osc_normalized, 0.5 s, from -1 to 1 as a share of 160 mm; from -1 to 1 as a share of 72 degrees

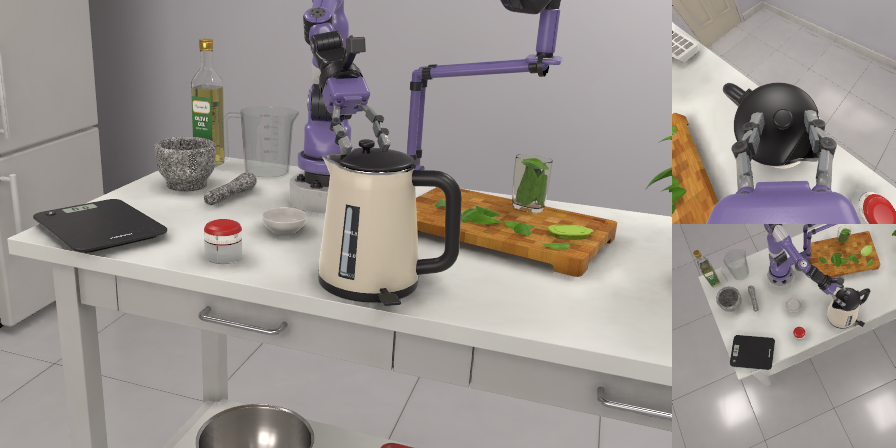R 340 185 1120, 60 54 -60, 67 -75 0, 50. Camera 1369 505 1388, -89 -31 -35, -34 94 3

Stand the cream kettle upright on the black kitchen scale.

[0.029, -0.032, 0.362, 0.035, 0.062, -0.096, -0.29]
